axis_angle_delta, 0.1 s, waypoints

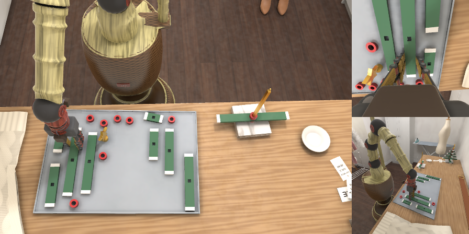R 555 -144 30, 0 -1 -100, -4 -100 1, 31. Base. Camera 954 174 1080, -43 5 -90, 3 100 4

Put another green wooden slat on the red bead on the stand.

position: -0.2 0.8 3.5; rotation: -0.24 -0.02 0.97 0.5; gripper: 0.0
base: 0.0 0.0 0.0
